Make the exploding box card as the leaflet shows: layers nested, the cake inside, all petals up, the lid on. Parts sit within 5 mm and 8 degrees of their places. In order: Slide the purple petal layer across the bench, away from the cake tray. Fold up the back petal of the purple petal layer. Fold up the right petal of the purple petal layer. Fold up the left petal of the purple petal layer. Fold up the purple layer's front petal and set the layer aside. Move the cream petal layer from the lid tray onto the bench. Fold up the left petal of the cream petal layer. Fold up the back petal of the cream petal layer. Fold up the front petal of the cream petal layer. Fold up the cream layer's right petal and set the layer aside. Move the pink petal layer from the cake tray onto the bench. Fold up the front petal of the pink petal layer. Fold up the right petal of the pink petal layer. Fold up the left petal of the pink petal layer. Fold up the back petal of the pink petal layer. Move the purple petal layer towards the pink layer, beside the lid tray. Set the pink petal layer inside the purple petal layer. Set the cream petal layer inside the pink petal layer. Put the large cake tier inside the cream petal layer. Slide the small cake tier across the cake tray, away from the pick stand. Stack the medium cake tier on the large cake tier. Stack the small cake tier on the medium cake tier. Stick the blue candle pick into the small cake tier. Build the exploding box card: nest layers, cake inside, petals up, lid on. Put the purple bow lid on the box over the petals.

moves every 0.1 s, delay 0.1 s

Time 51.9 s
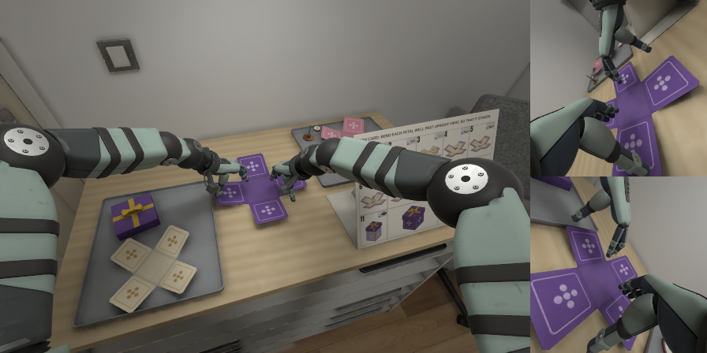C546 R514638372500600499444501583081t513490603i518589604m503590605r489590602e566559300 L476637373500600500428500430081t513510603i518411604m503411605r489410602e426551305

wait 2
Rt503501501i500502499
Rt526517502i501508496m500506499r500502499
Rt547543492i503521488m500515496r499510496
Rt547567476i504528481m500529489r498517493
Rt519577461i504525480m500528487r496527483
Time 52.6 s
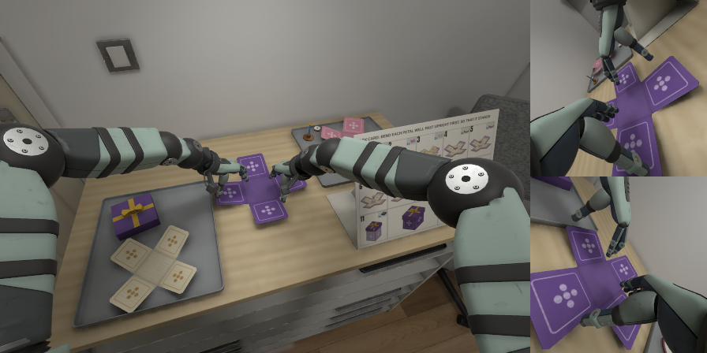C546 R514638372500600499444501583068t557525598i520606596m503605602r489599599e566559300 L476637373500600500428500430081t513510603i518411604m503411605r489410602e426551305

Rt493560465m500520488
Rt483535479i501506494m500509492
Rt487514492m501505495r499502498
Rt493502502i501496503m500487509r500493506
Rt492493510i502489509m501439515r502460518
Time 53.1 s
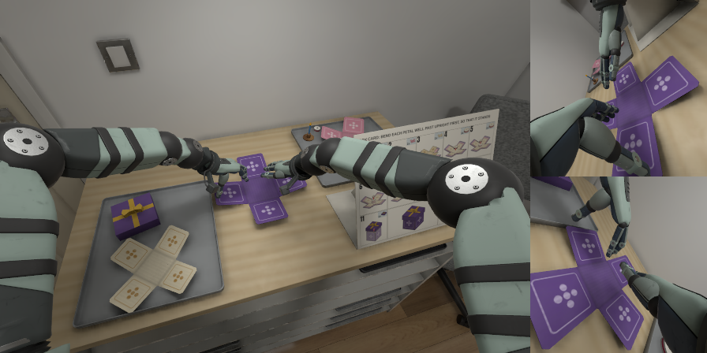C546 R514638372500600499444501583024t550584565i522618585m504624591r485617587e566559300 L476637373500600500428500430081t513510603i518411604m503411605r489410602e426551305

Rt487487514i503484512m501411486r505423500
Rt480484511i502481513m501426456r506422462
Rt483488506i500485509r505452448
Rr502487461
Rt497498500i499495502
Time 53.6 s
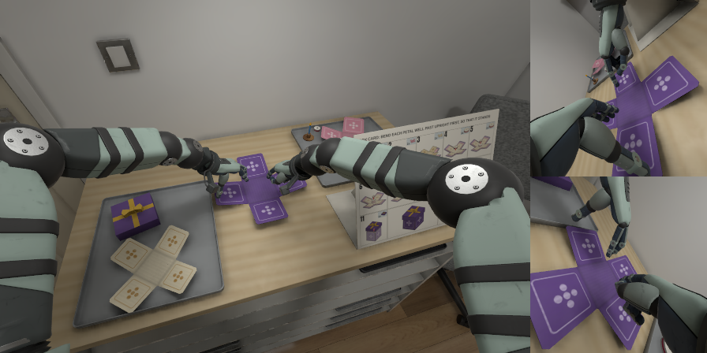C546 R514638372500600499444501583000t528568579i524595601m505533559r492531553e566559300 L476637373500600500428500430081t513510603i518411604m503411605r489410602e426551305

Rt500498501m500500495r500500496
Rt500498500m500501496 Lt503499501i500498499
Rt500498500 Lt526483502i501492496m500494499r500498499
Rt500499500 Lt547457492i503479488m500485496r499490496
Lt547433476i504472481m500470488r498483493
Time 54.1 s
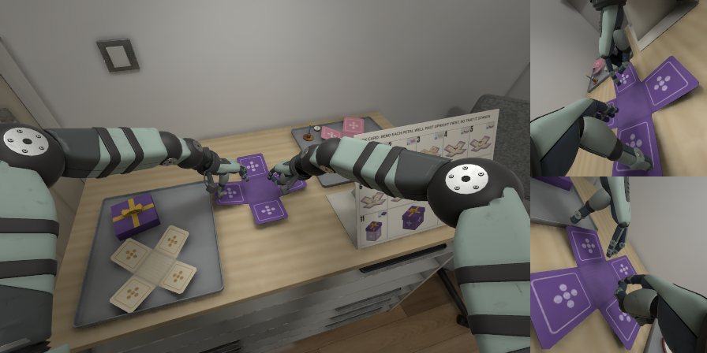C546 R514638372500600499444501583000t528566579i524593602m505534554r492531550e566559300 L476637373500600500428500430079t537496605i519405602m503405604r489407601e426551305

Lt519423461i504475480m500471486r496473483
Lt493440466m500477485
Lt483465479i501494494
Lt486486492m500497497r499498498
Lt494499503i501504503m500518512r500507506
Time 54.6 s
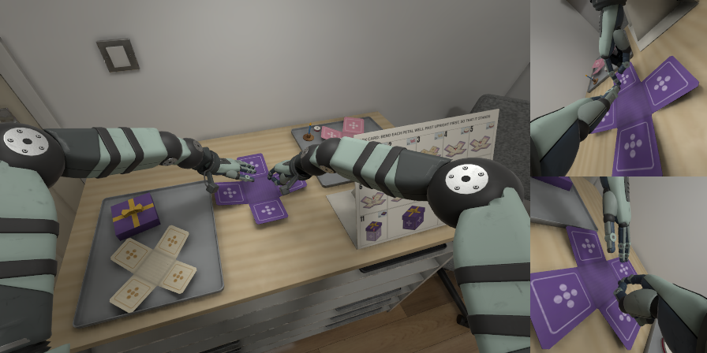C546 R514638372500600499444501583000t528566579i524593602m505534554r492531550e566559300 L476637373500600500428500430027t552416564i522382585m503373587r485381585e426551305

Lt492507510i502511509m501560517r502540518
Lt487513513i503516512m501588487r505578501
Lt481514511i502519513m501573457r506579463
Lt484511506i500515509m501537453r505549448
Lt490508503r502513460
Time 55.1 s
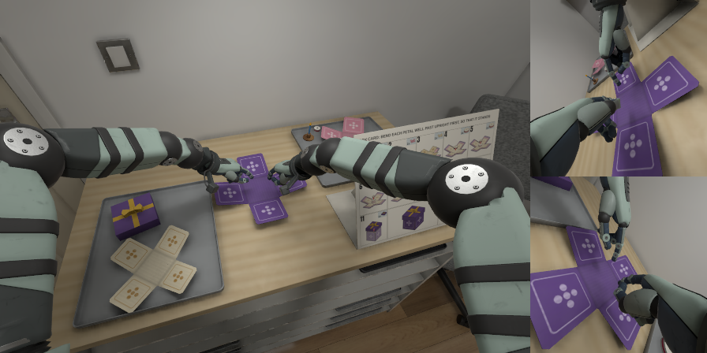C546 R514638372500600499444501583000t528566579i524593602m505534554r492531550e566559300 L476637373500600500428500430000t532430579i525402600m504466565r492470565e426551305

Lt496502498i499505502
Lt499502500m500500495
R501500498 L500501498t500502500
R501504499 L500504499
R501509499 L499510499
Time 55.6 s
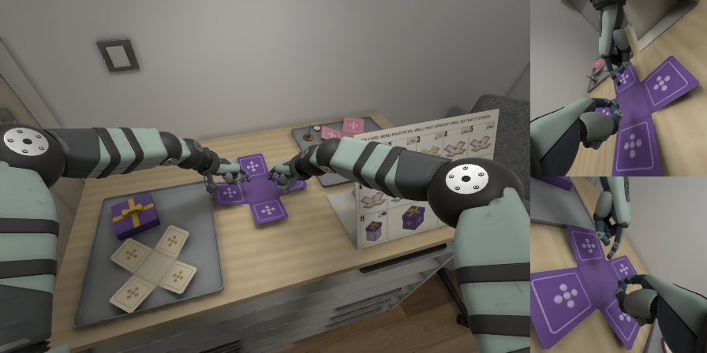C546 R514639372500600499444501583000t528566579i524593602m505534554r492531550e566559300 L476638373500600500428500430000t528434579i524407602m505467554r492469550e426552305

R501515499 L500515499
R502517499 L501518499
R502518498 L501518499e503516506
R503516498 L501516499e502516505
R502515498 L500514499
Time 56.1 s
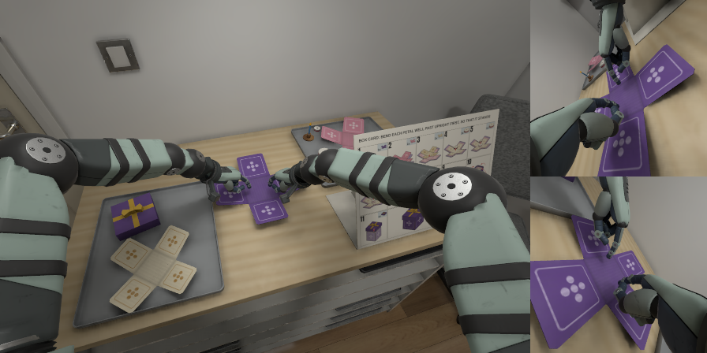C546 R514648372500600499444501583000t528566579i524593602m505534554r492531550e565564301 L476648373500600500428500430000t528435579i524407602m505467554r492469550e427558307

R501511499 L501511499
R500508499 L501508499
R501505499 L501505498
hold
L500501498
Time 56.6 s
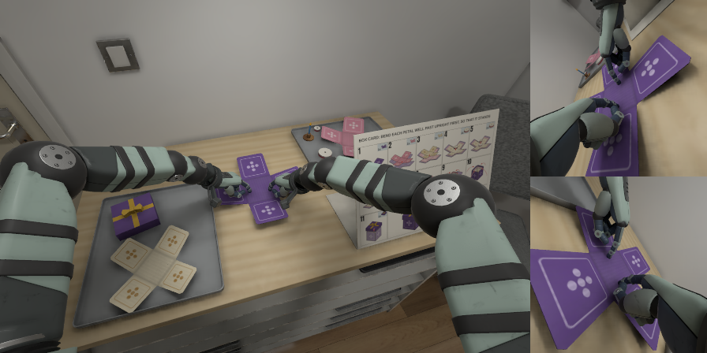C546 R514652372500600500444500583000t528566579i524593602m505534554r492531550e564567302 L476651373501600500428501430000t528435579i524407602m505467554r492469550e427560308

L500501499i501501500
hold
Ri501499500 Li501502501
hold
R501501496 L501500496
R502502491i500498501e506501499 L502501492500500501500i500502501
R505502482e514499498 L505501485
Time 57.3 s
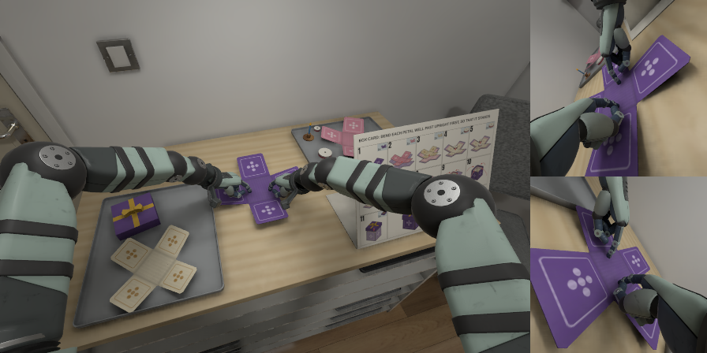C546 R515652371500600500445500583000t528566579i525594601m505534554r492531550e566567301 L476651372501600501428501430000t528435579i524407602m505467554r492469550e427560308

R508502472 L508501476
R510501466499499499500 L510501470
R510501463i500495502 L510501467
R510501462i500495502 L510502467
R510502461i500495502 L509502467
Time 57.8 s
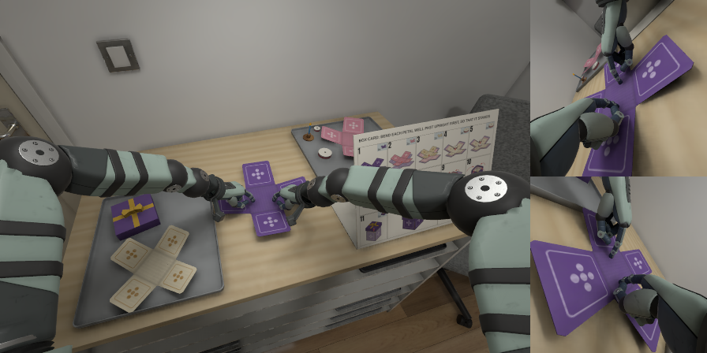C546 R519652356500600500444500583000t528566579i524594601m505534554r492531550e578562298 L481651359501600501429501430000t528435579i524407602m505467554r492469550e424556306

R510502462i501494502 L510502467i501502500
R510502462 L510501467e498497498
R510502462 L510501467i501504501e499498499
R510502462i501494502e518498491 L510502467e501498500
R510502462 L510502467e504497501
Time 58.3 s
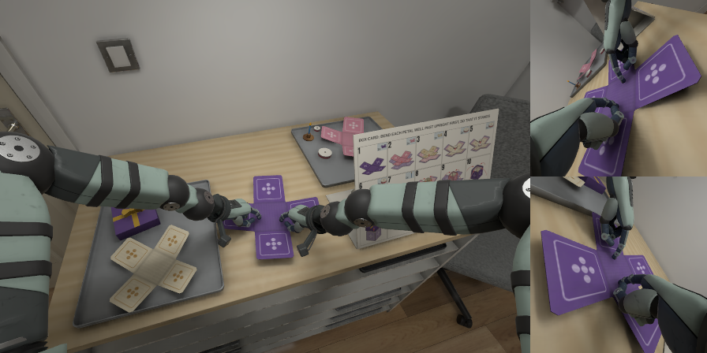C546 R524652340500600500444500583000t528566579i525593601m505534554r492531550e588558294 L486651345501600501428501430000t528435579i524407601m505467554r492469550e422554304

R510502462i500494502 L510502467e505498501
R510502462i499494502 L510502467i501504502e506498502
R510502463 L510502467e509499503
R510502464i499494502 L509502469i501505502e510498503
R509503467 L508502471e510499503
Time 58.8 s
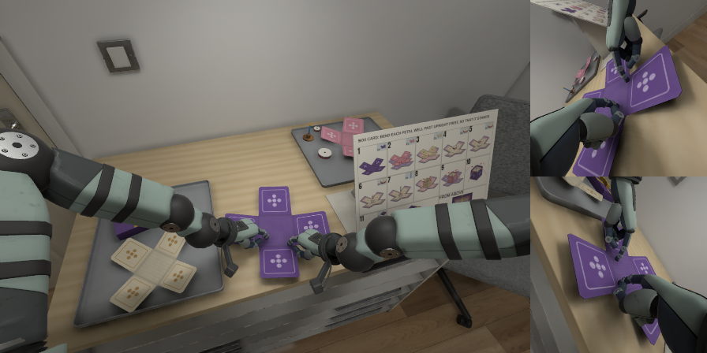C546 R529651320499600500444500583000t528566579i524592602m505534554r492531550e597557289 L492651328501600501429502430000t528435579i525406602m505467554r492469550e424552305

R507503474 L507502477e508499503
R504502484 L504502486i500505502e508500503
R502502492 L501502493e505500502
Le503501501
R501503498i499495502
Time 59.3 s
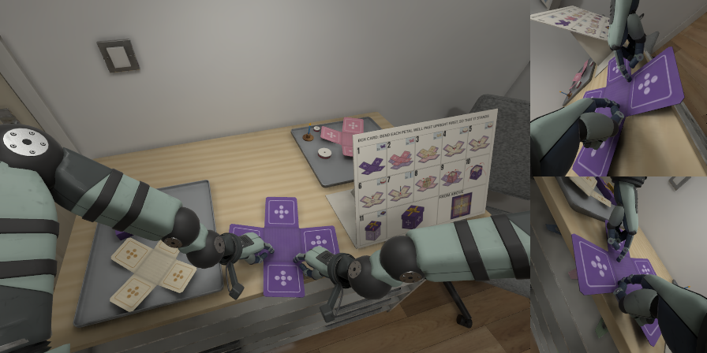C546 R531651313499600500444500583000t528566579i524592602m505534554r492531550e599557287 L494651323501600501428502430000t528435579i525407602m505467554r492469550e426552306

hold
L500502498
Li499504501
hold
Li500504501
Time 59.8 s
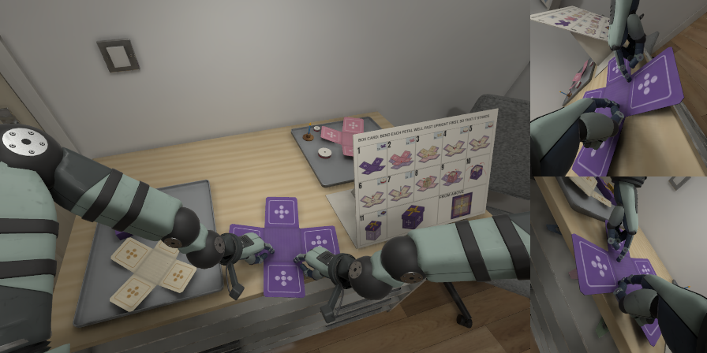C546 R531651313499600500444500583000t528566579i524592602m505534554r492531550e599557287 L494651323501600501428502430000t528435579i524408602m505467554r492469550e426552306

Li500505501
hold
hold
Li499505502
Li499505502
hold
Li500504501
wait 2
Li499505502
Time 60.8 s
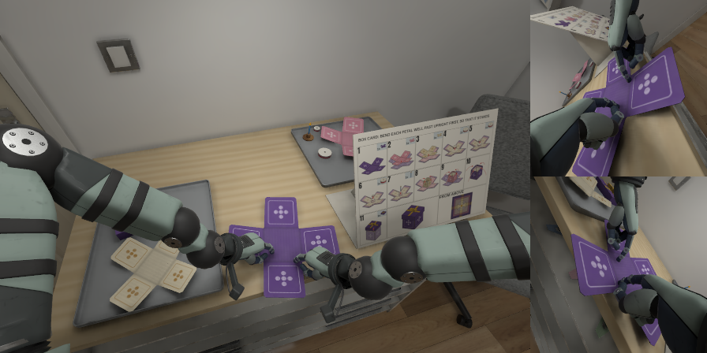C546 R531651313499600500444500583000t528566579i524592602m505534554r492531550e599557287 L494651323501600501428502430000t528435579i524409602m505467554r492469550e426552306

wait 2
Li500504502
Li500503501
hold
Ri500495501
R500501499500500499500 L498501499
R500498499 L498498499500500501500i499503501
R500493499 L498493500500500500500
R500486498i499496501 L499487499i499502501
R499479498500500500500i500501500 L500479499i500499500
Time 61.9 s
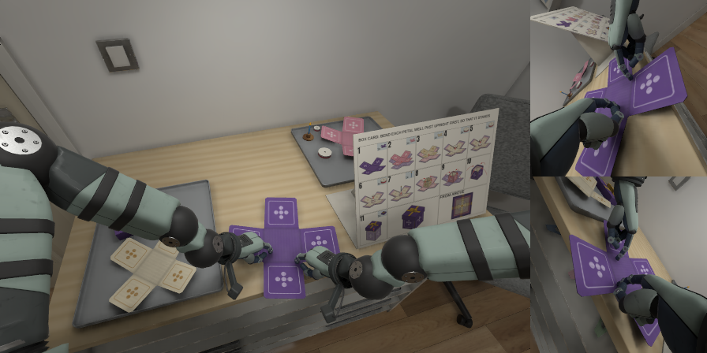C546 R531648313500600500444500583000t528566579i524587603m505534554r492531550e599554285 L493648322501600501428502430000t528435579i524411603m505467554r492469550e425549304

R500473499i500504499 L500472498i501497499
R500473499 L500473498
R500479499i500503499 L500479499
R500488499 L500488500
R500495500 L500495500
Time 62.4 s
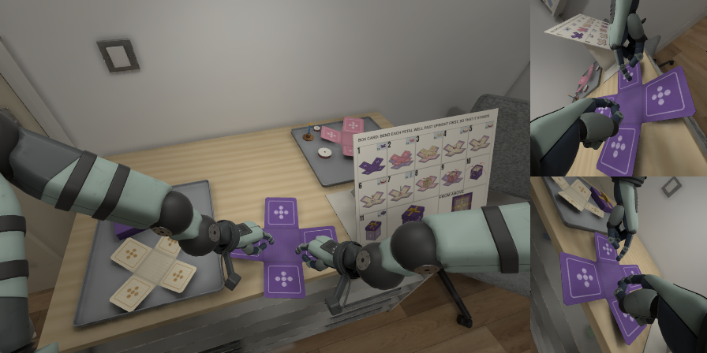C546 R531638313499600500444500583000t528566579i524592602m505534554r492531550e599545282 L494637322501600501428502430000t528435579i524408602m505467554r492469550e424540300

hold
hold
hold
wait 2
R499500499 L500499499
hold
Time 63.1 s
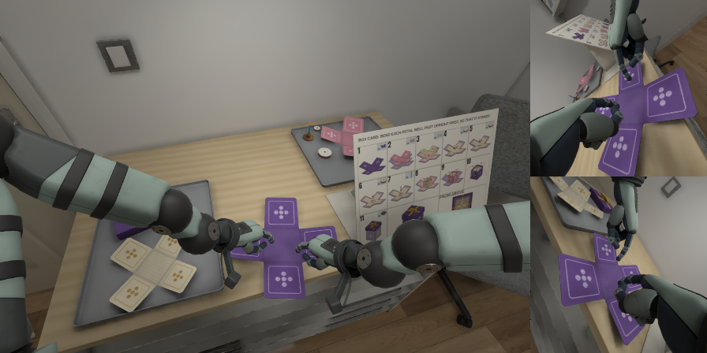C546 R530637313500600500444500583000t528566579i524592602m505534554r492531550e599545282 L494637322501600501428502430000t528435579i524408602m505467554r492469550e424540299

R499500499
hold
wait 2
B499502494
B498506483
B497510470
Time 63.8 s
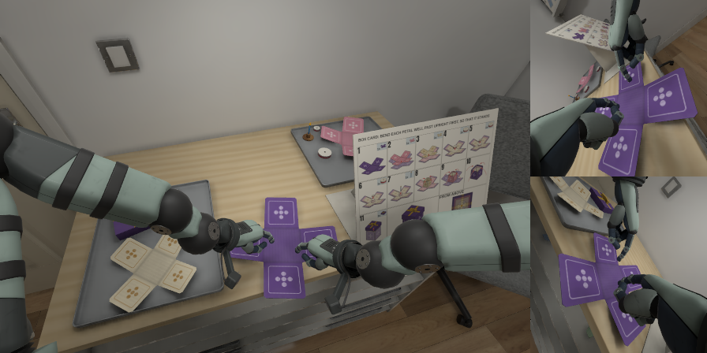C546 R530638313499600500444500583000t528566579i524592602m505534554r492531550e598545281 L493637322501600501428502430000t528435579i524408602m505467554r492469550e424540300

B496515459
B494519449
B493523439
B493525431
B493527425
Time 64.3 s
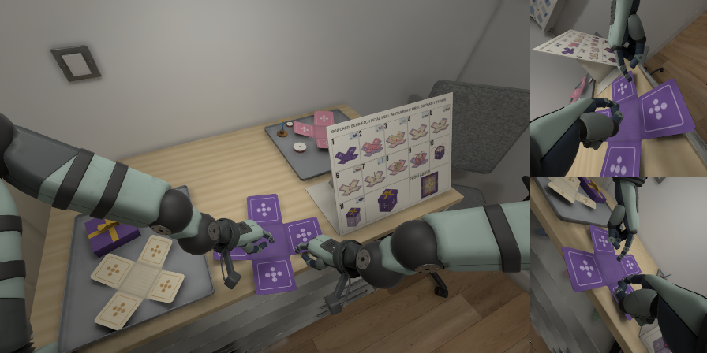C546 R530638313499600500444500583000t528566579i524592602m505534554r492531550e599545279 L493637322501600501428502430000t528435579i524408602m505467554r492469550e425540301

B493529421
B492530418
B492529419
B493528421
B493527426
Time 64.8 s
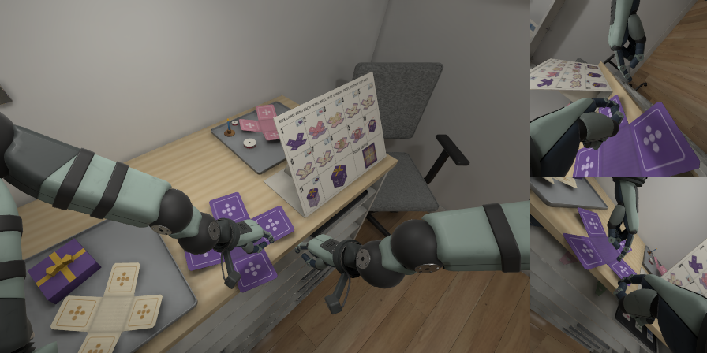C546 R530638313500600500444500583000t528566579i524592602m505534554r492531550e599545279 L494637322501600501428502430000t528435579i524408602m505467554r492469550e425540301

B493525431
B494523438
B495520447
B495515458
B496511469
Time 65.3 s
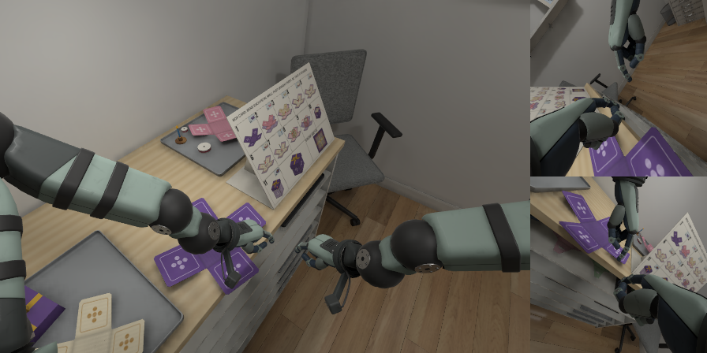C546 R530638313500600500444500583000t528566579i524592602m505534554r492531550e599545280 L494637322501600501428502430000t528435579i524408602m505467554r492469550e425540300

B498506481
hold
hold
hold
hold
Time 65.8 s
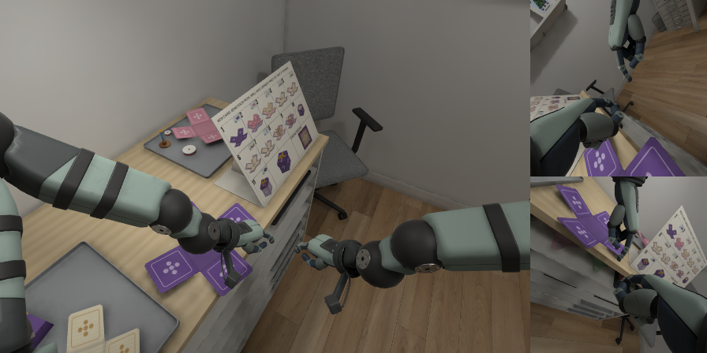C546 R530638313499600500444500583000t528566579i524592602m505534554r492531550e599545282 L494637322501600501428502430000t528435579i524408602m505467554r492469550e424540299

hold
R490500500500499500500 L490500503499501499500
R479501501500498500500 L479501509498502497500
R463503503500497500500 L463502518496503495500
R450504505500496500500 L451503524494503493500
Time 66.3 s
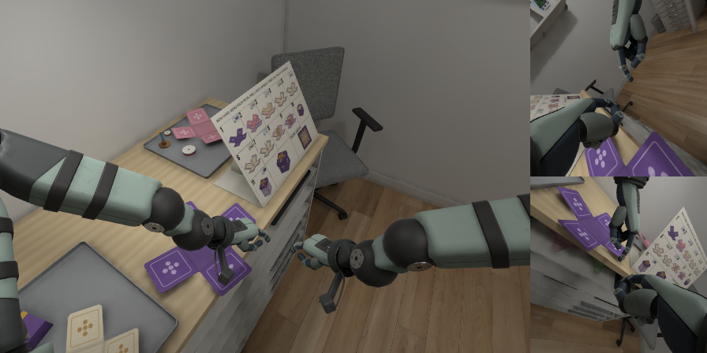C546 R525638313499600500443500582000t528566579i524592602m505534554r492531550e590544287 L488637325504600499427502432000t528435579i524408602m505467554r492469550e412544295

R443505505500495500500 L445504526493504493500
R442505505500494500500e447507522 L443504527493505493500
R444504504500495500500e449510518 L445504527494505493500
R446505504500495500500 L446504527494504493500
R450507504500495500500 L446504526493504493500
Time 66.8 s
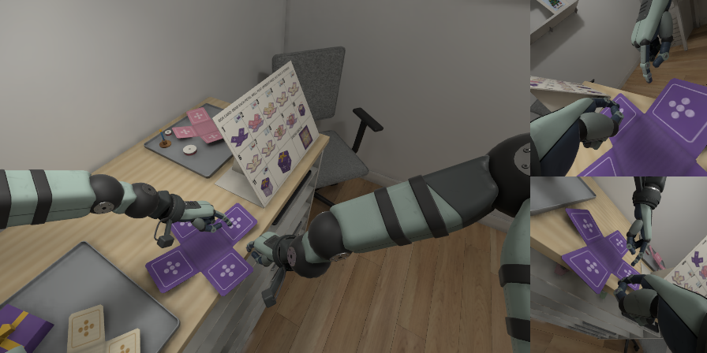C546 R497641316500600499436501576000t528566579i524592602m505534554r492531550e563547297 L460640338516598487423504437000t528435579i524408602m505467554r492469550e397553285

R457510504500496500500 L445504526493504493500
R471510502501497501500 L445504527493505493500
R486510500 L447504526493505493500
R497506500 L453506524494504493500
R501502500500500500500 L460508520495503495500
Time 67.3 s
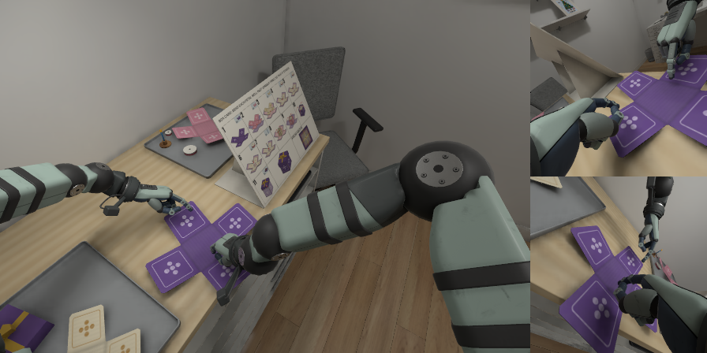C546 R480646317500600500431500573000t528566579i524592602m505534554r492531550e551552299 L432643351527592473418508443000t528435579i524408602m505467554r492469550e399565291

L474510511497502497500
L488509504
L497505500499500500500
L500500499
L501498499500500500500
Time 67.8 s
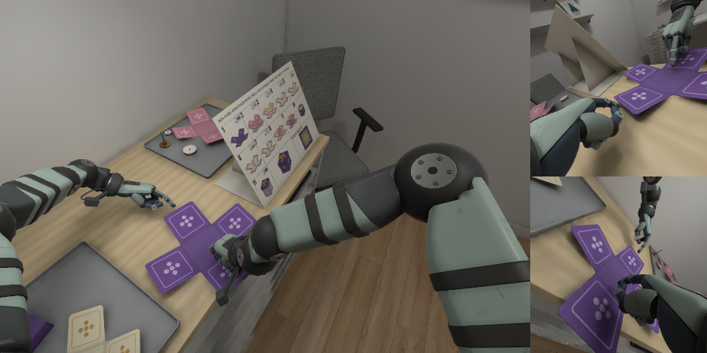C546 R480646317500600499431500573000t528566579i524592602m505534554r492531550e551552299 L422647356530590468417508444000t528435579i524408602m505467554r492469550e402575295

R501499499
hold
L501499498
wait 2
R502499499
hold
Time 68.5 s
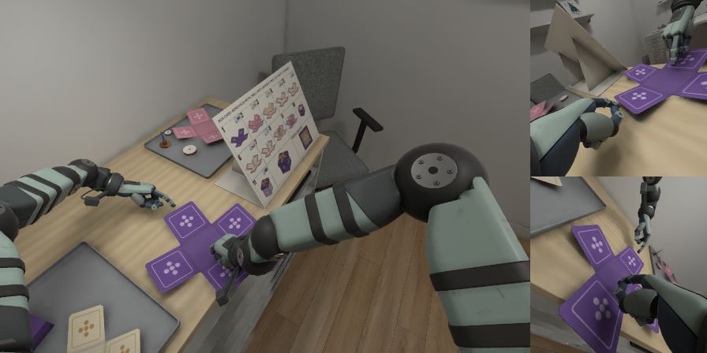C546 R480646317500600499431500573000t528566579i524592602m505534554r492531550e551552299 L422647356531590468417509444000t528435579i524408602m505467554r492469550e402575295

hold
hold
R501502499 L501500498
R501505499 L500502498
R501509498 L501504499
R501511498 L502506499
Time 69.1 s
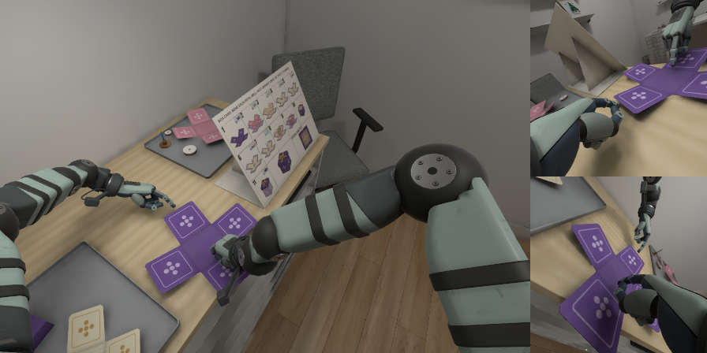C546 R481648317500600499431501573000t528566579i524592602m505534554r492531550e551553299 L422648356531590469417509444000t528435579i524408602m505467554r492469550e402576295

R501510499 L502507498
R501507499 L502507498
R501503499 L503506497
L504506496
L505504495
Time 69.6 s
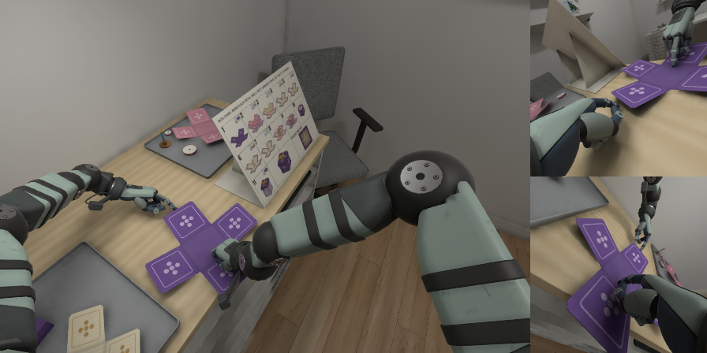C546 R480651317500600500431500573000t528566579i524593601m505534554r492531550e550556300 L423652355530590469417509444000t528435579i524408602m505467554r492469550e402579295

L506501494
L505497493
Ri500499501 L505493494
L504488495
L505482495
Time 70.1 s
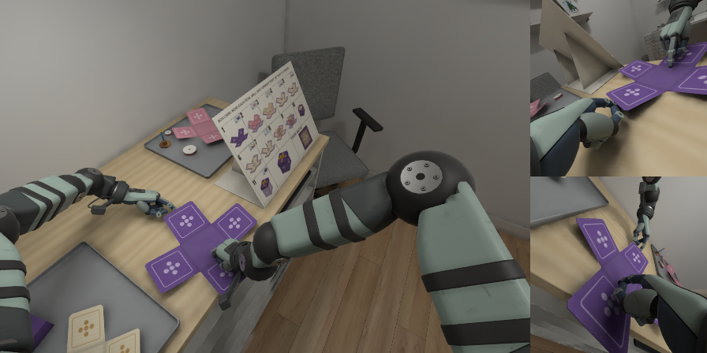C546 R480651317499600500431500573000t528566579i524593602m505534554r492531550e550556300 L425651353531590469417509444000t528435579i524408602m505467554r492469550e401575294

L508476491500500501500
Ri501499500 L511471487
L516469482
L521471477e488474480
L525477472
